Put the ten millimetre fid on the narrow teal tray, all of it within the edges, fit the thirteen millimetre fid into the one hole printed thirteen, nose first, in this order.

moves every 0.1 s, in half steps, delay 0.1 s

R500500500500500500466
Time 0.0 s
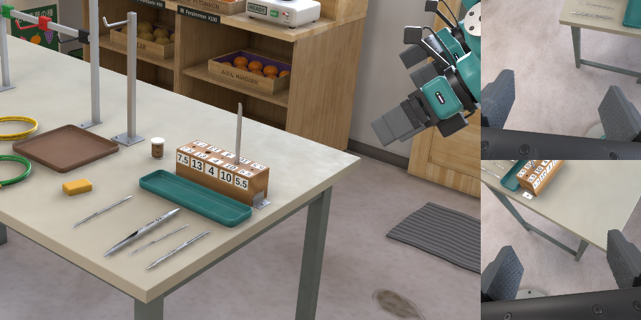C526 R592624626419559502496491600094 L557606499426566515543528586094

R490504499
R475510498500498500500
R451522496498494499500
R429532492498490499500
R411538488497490501500
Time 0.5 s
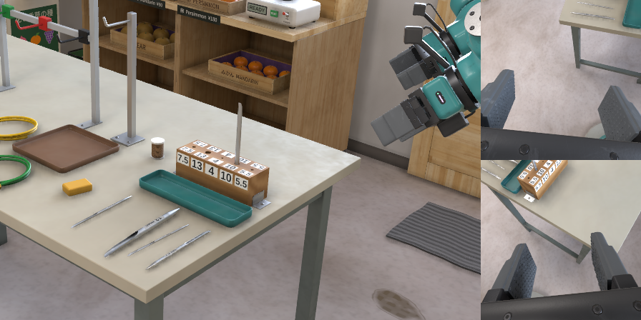C526 R584627625420559499493492599060 L557606499426566515543528586094

R403542487497488501500
R403542487497488501500
R399544486497486501500
R403542487497486501500
R400544484498486499500
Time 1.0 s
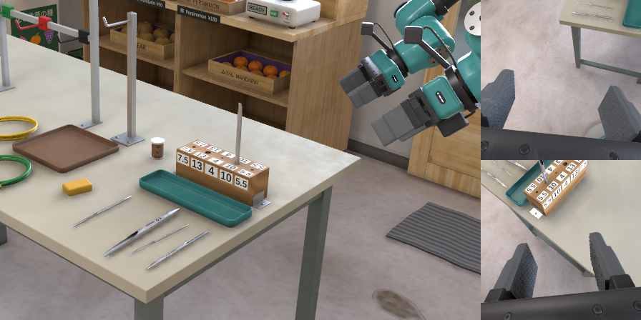C526 R558639622420559488482494598060 L557606499426566515543528586094

R402544483498486499500
R403544481496484501500
R403546479496482501500
R405546475496480501500
R414544474498480499500
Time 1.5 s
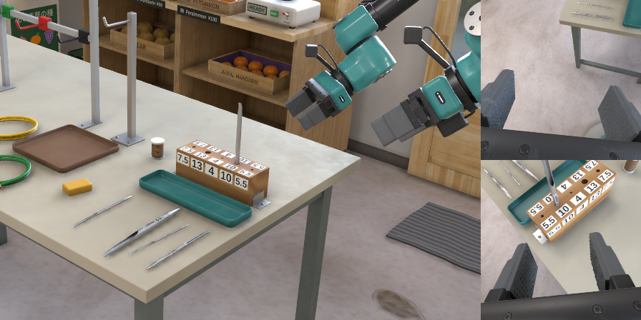C526 R532651616423558474466498594060 L557606499426566515543528586094

R426540474498482499500
R447528477497484501500
R465520486497488501500
R484510492
hold
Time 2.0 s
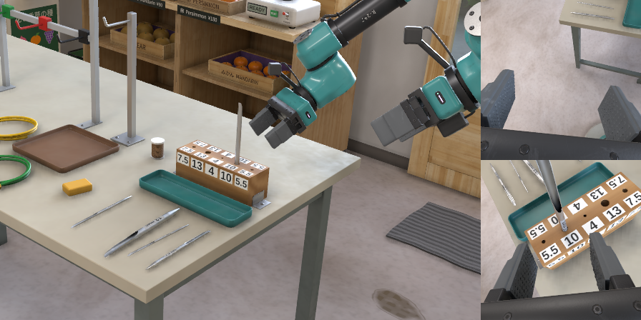C526 R517660611428558461453500588060 L557606499426566515543528586094

R500500500500500500500
R500500500
hold
R500500500500500500474
R496502499
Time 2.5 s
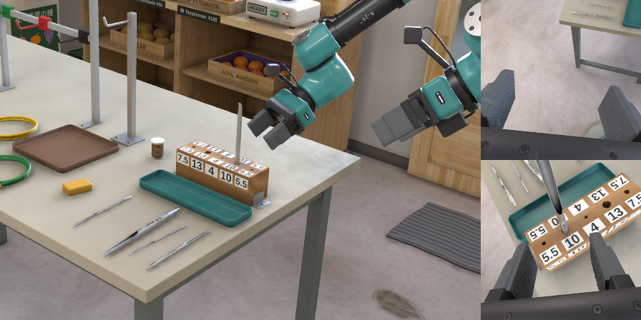C526 R516660610428558461453500588059 L557606499427566515543528586094

R489504496
R480508491
R469512485
R465514484
R467514486
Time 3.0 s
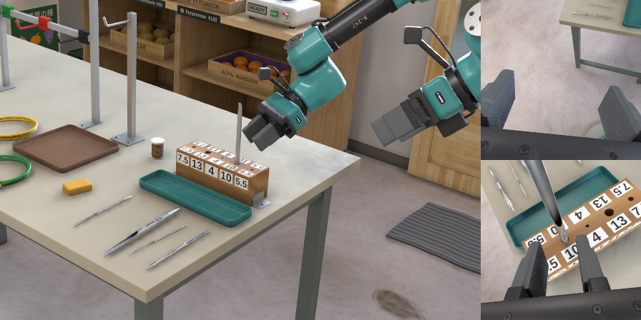C526 R511662608428558461452500588034 L557606499426566515543528586094

R474510491
R482506492
R491504495
R496500499
hold
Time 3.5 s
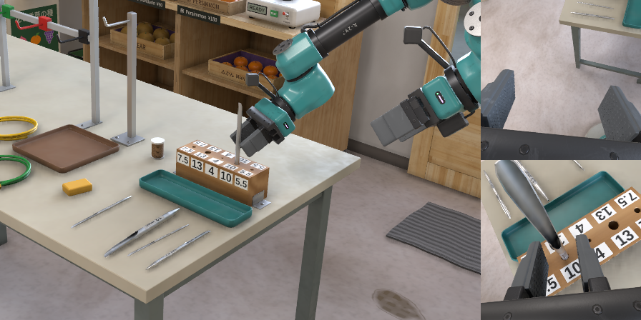C526 R506664606428558461452500588034 L557606499426566515543528586094

hold
R500500500500500500466
hold
hold
hold
hold
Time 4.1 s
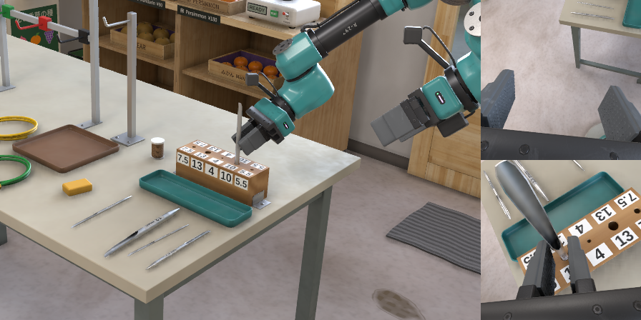C526 R506664606428558461453500588013 L557606499427566515543528586094

hold
hold
R500496500
R500488500
R500476500
R500466500
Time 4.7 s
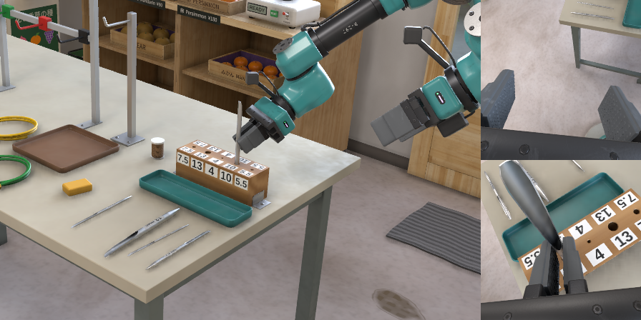C526 R506663606428558461452500588009 L557606499427566515543528586094

R500454500
R500446500
R500444500
R500452500
R500460500
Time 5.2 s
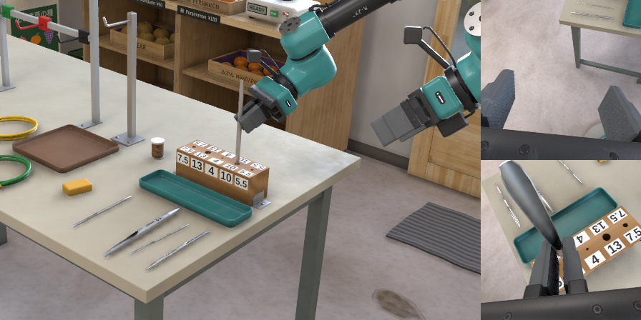C526 R506651606428558461452500588009 L557606499427566515543528586094

R500472500
R500484500
hold
hold
R498500499
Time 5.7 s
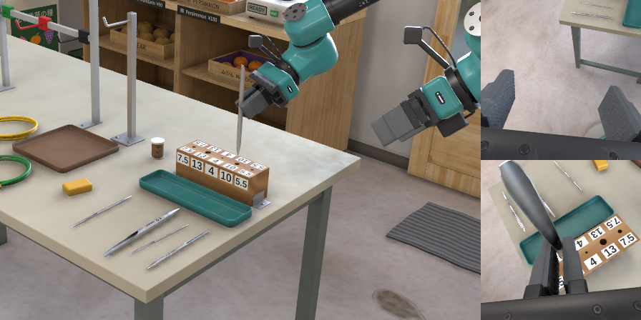C526 R506644606428558461452500588009 L557606499427566515543528586094

R495500496504496499500
R490500492509492499500
R484500490515486499500
R483500488522482497500
R482502485527478497500
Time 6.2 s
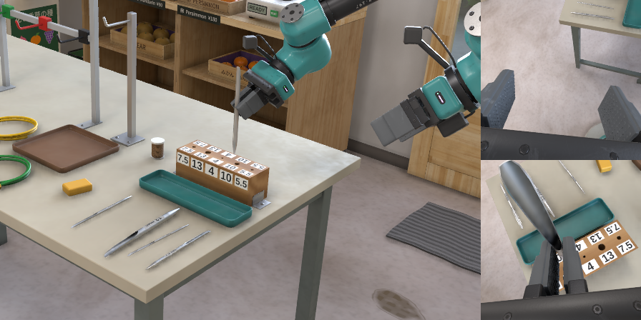C526 R504644604432562461446493584009 L557606499426566515543528586094

R480504485528478497500
R481506487528476497500
R482504485527476497500
R481508487527476497500
R482506485528476497500
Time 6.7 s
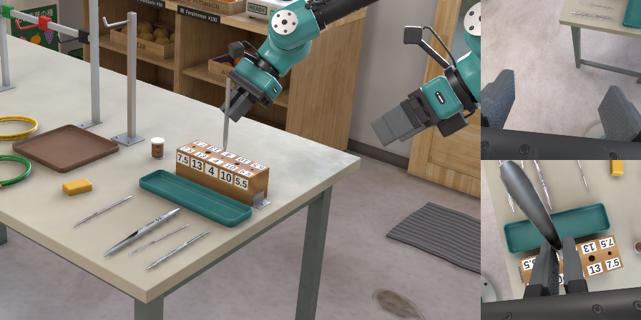C526 R498646600443574464428476565009 L557606499426566515543528586094

R483508488528476497500
R483510488528476497500
R482510490527476497500
R484512490527478497500
R486512491528478499500
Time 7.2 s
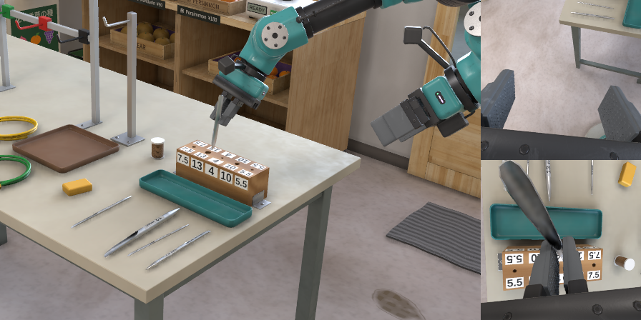C526 R494648597452584473415464539009 L557606499426566515543528586094

R485512488528476497500
R484510490528476497500
R486514493527476497500
R487514494527476497500
R487516494527476497500
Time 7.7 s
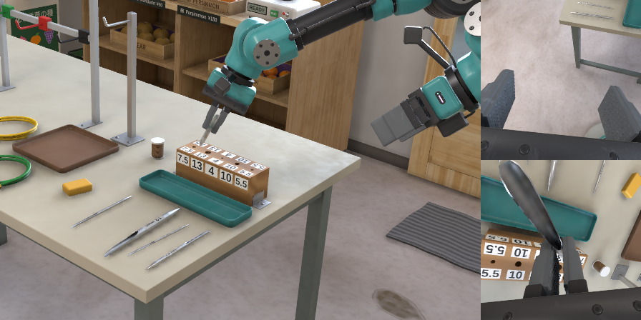C526 R490651595460590485409461509009 L557606499426566515543528586094

R487514494528476497500
R489516494528476497500
R491518495528476497500
R491518497527476497500
R491518497527476497500
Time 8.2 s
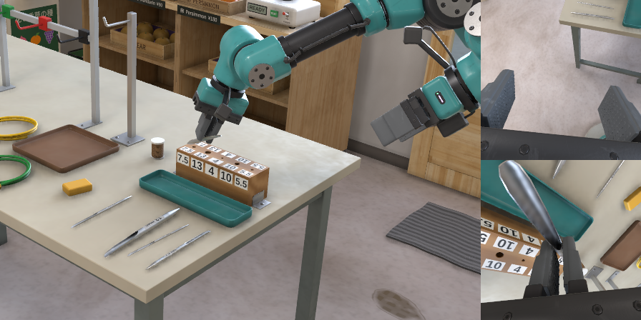C526 R487656593464593501409465478009 L557606499426566515543528586094

R491516497528476497500
R492518497528476497500
R492520497528476497500
R494520500528476497500
R494522498527476497500
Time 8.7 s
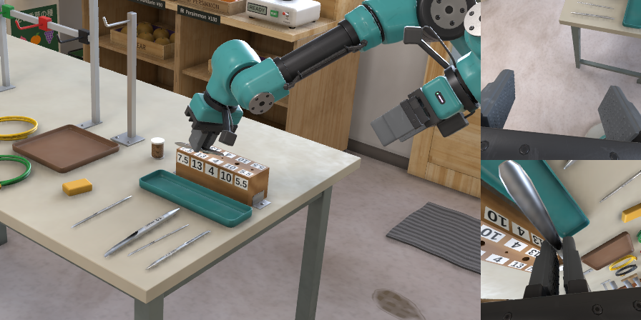C526 R485661593465592518416478450009 L557606499427566515543528586094

R494520500526476498500
R494520500528476497500
R496524501528476497500
R496528499527476497500
R496530501527476497500
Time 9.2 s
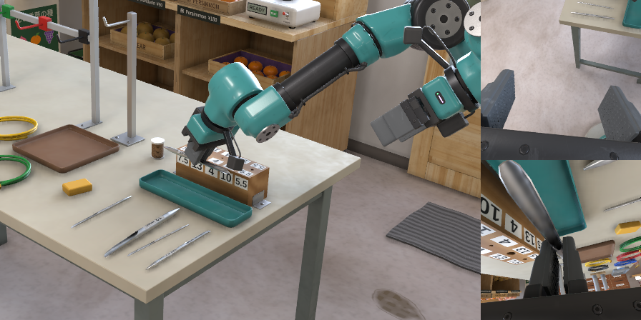C526 R484667593462587533430496429009 L557606499426566515543528586094

R496538501526478498500
R497554501517486500500
R500566500506494500500
R500556500
R500536500
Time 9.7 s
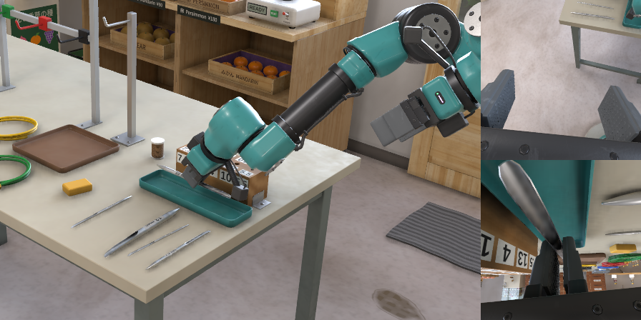C526 R483680593458581540440509420009 L557606499426566515543528586094

R500516500
hold
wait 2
R500504500
R500508500
R500510500
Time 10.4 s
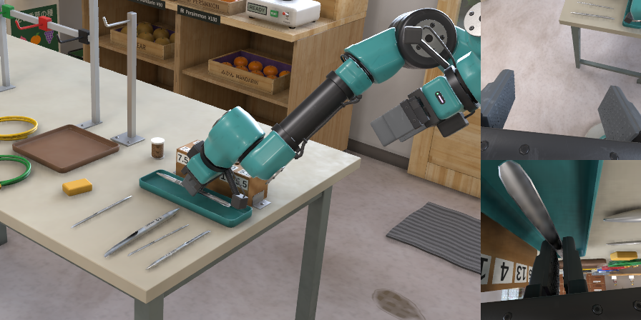C526 R483684593458581540440509420009 L557606499426566515543528586094

R500508500
R500508500
R500508500
R500508500
R500508500
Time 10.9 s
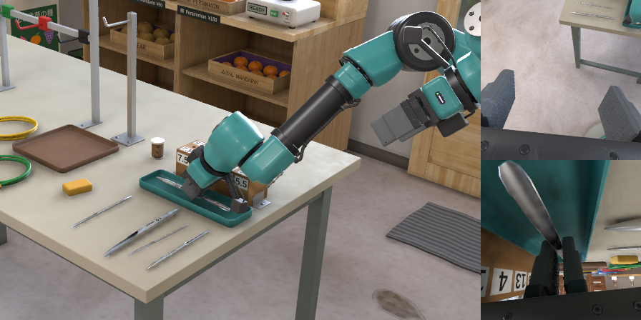C526 R483686593458581540440509420009 L557606499427566515543528586094

R500508500
R500506500
R500506500
R500506500
R500506500
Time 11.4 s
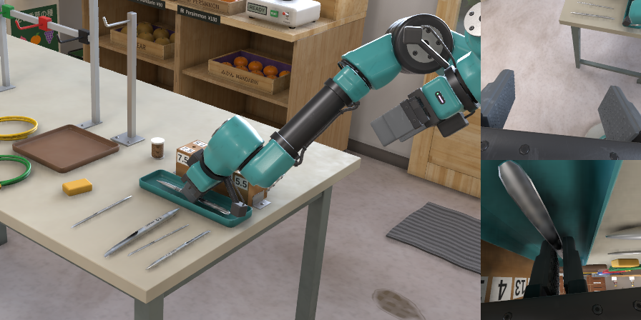C526 R483688593458581540440509420009 L557606499427566515543528586094

R500506500
R500500500
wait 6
R500498500
hold
hold
hold
R500500500501498498513
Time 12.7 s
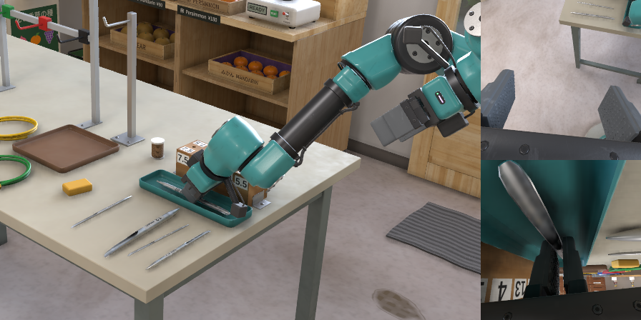C526 R483688593458581540440509420009 L557606499427566515543528586094

hold
R500500500500500500500
hold
hold
hold
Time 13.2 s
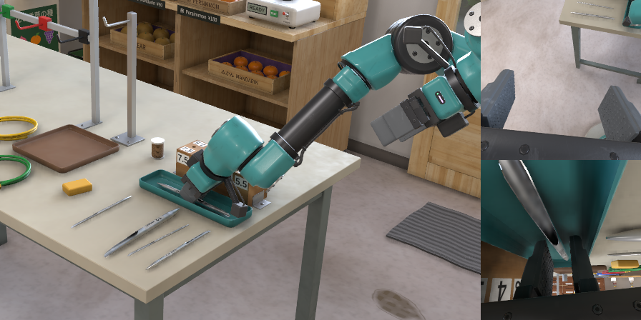C526 R483688593458582540440509420022 L557606499427566515543528586094

R500484500 L485500507501498498460
R500464500 L468502519503494497460
R499436502 L445504532506488494460
R502414505 L426506542509482493460
R508398513 L413512548510478489460
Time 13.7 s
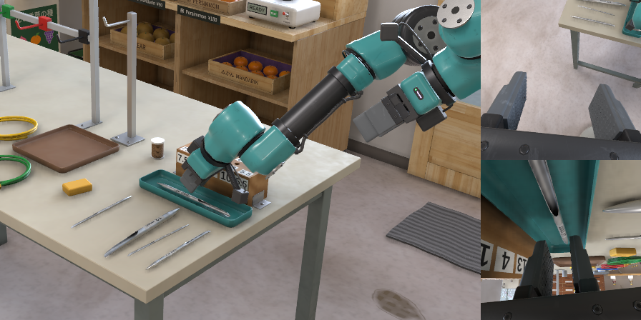C526 R483678593458582540441509420022 L548606504428568513538524589066

R517400523 L413514550510476489468
R530410542 L410518551510474489500
R542426561 L413522550513474488500
R552444577 L413528548513474488500
R556462583 L416532547512474489500
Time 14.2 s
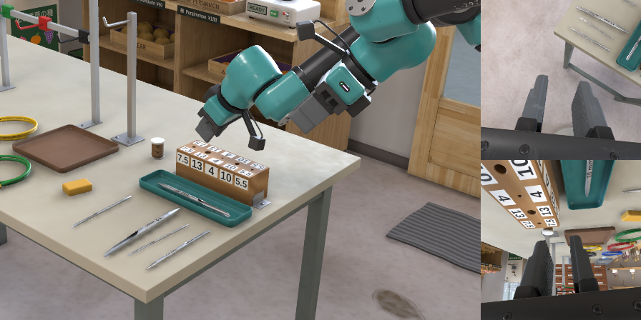C526 R491654604458582540441509420022 L525611517435576505519510598030

R560474589 L418536548513474488500
R561482587 L420538546513474488500
R561486591 L420542546513474488500
R560490589 L424546543513474488500
R561492591 L424550543513472488500
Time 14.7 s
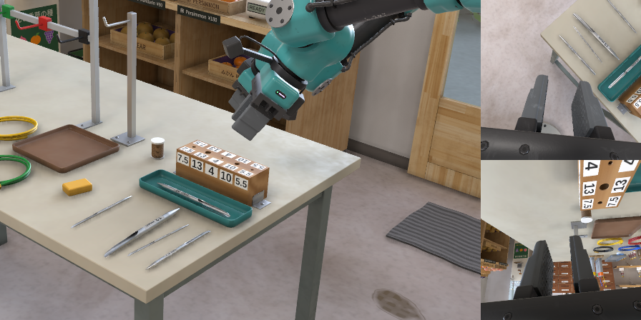C526 R507648628458581540441509420022 L503622530444583499495498600030

R562494589 L426554542513472488500
R564496590 L431556542513472488500
R564496590 L434558538513472486500
R561498591 L438562538513472486500
R559500586 L441564535515470488500
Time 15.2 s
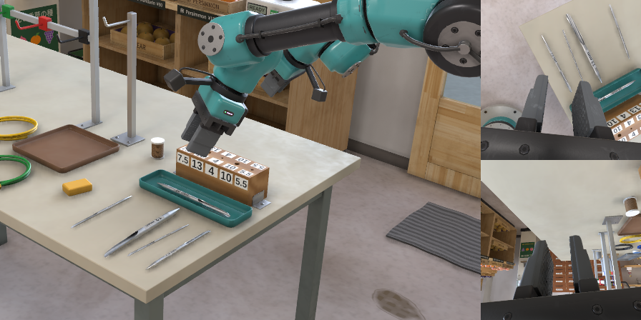C526 R524647652458581540441509420022 L484637541457590496468488594030

R556500583 L445566536515470486500
R550498570 L448568533513470486500
R535500550 L452570530513470486500
R524500534 L457570525515470486500
R511500518 L462570523515470486500
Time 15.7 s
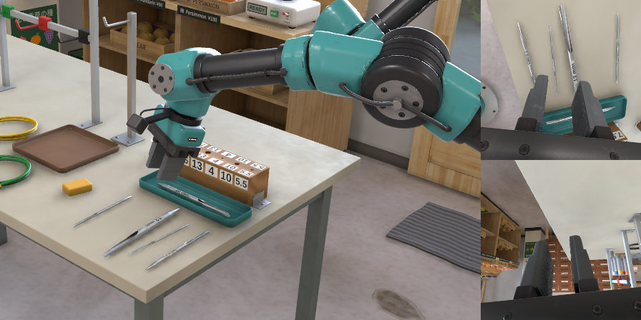C526 R536647670458582540441509420022 L470655550471596498440483579030

L467570522513470486500
R500500500 L469574521513470486500
L475574517513472486500
L481574512511478491500
L484572509506486494500
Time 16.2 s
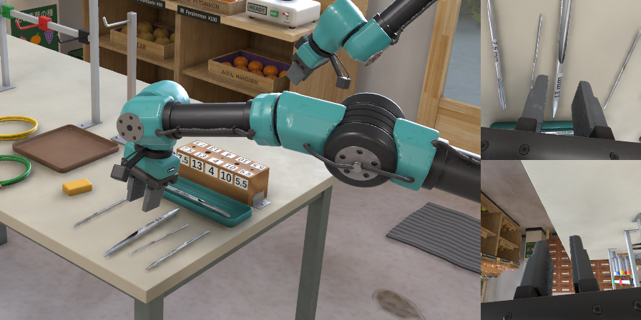C526 R537647672458582540440509420022 L462675555484599505420484557030

L490556505
L497538503
L499514502
hold
hold
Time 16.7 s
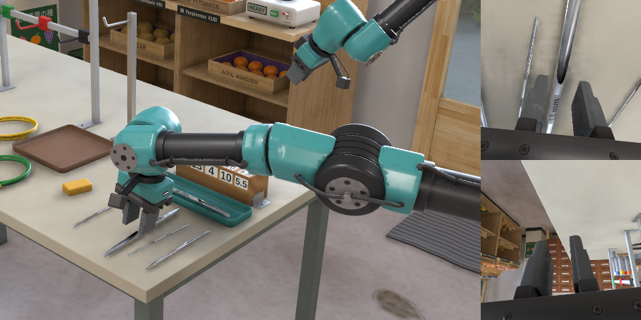C526 R537647672458582540440509420022 L460686556486599506417485554030

L500500500
L500500500500500500492
L501502503
L501504504
L500508506
L501510504
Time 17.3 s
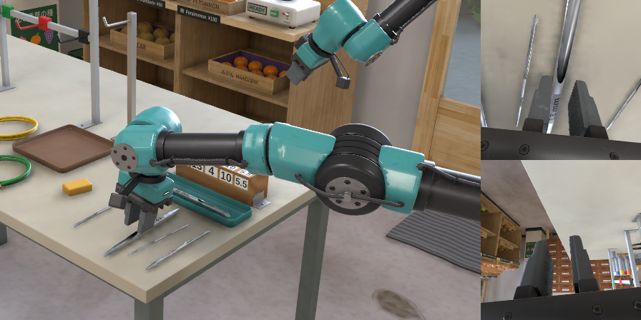C526 R537647672458582540440509420022 L460686557486599506417485554022

L501510503
L502508501500498500500
L500510500
L498510499
L500510500
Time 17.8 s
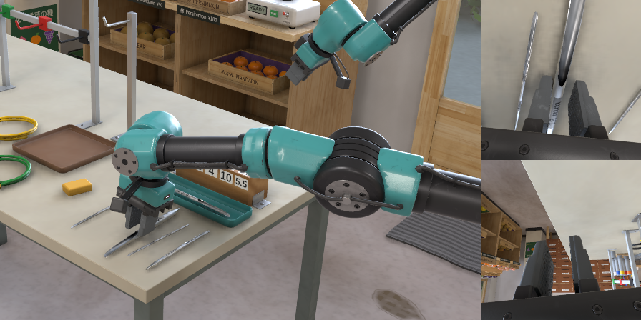C526 R537647672458582540440509420022 L461688558486599506417485553022

L500508500
L500508500
L500508500
L500508500
L500506500
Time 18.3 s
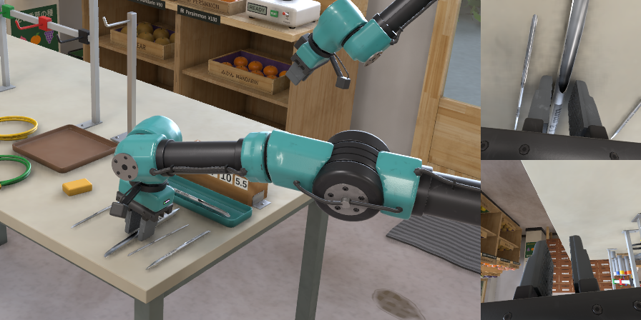C526 R537647672458582540440509420022 L461691558486599506417485553022

L500500500
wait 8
L500500500500500500478
hold
hold
hold
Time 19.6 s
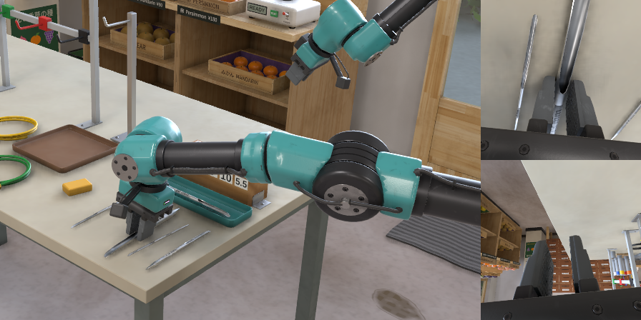C526 R537647672458582540440509420022 L461691558486599506417485553013

hold
hold
L500494500
L500484500
L500472500
L500460500
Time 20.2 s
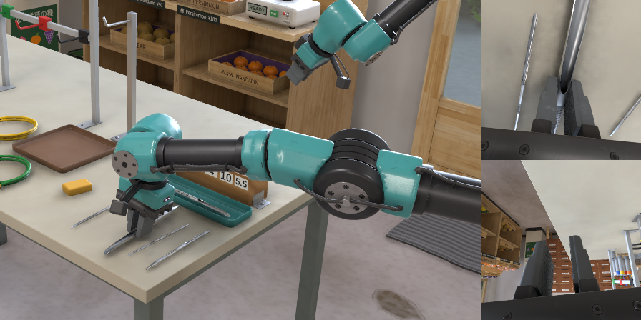C526 R537647672458582540440509420022 L461689558486599506417485553012

L500456500
L500460500
L500476500
L500488500
hold
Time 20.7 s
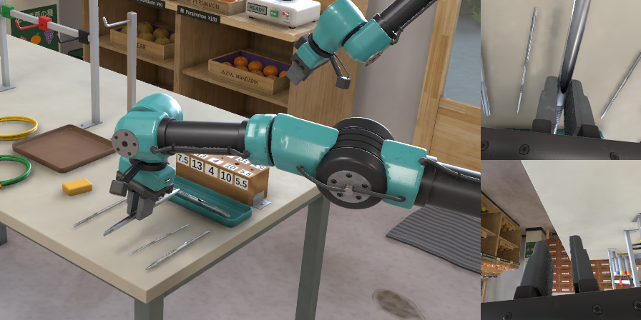C526 R537647672458582540440509420022 L461680558486599506417485553012

hold
hold
L500486500499502504500
L499472502497504509500
L501456504492508516500
L505450510486512521500
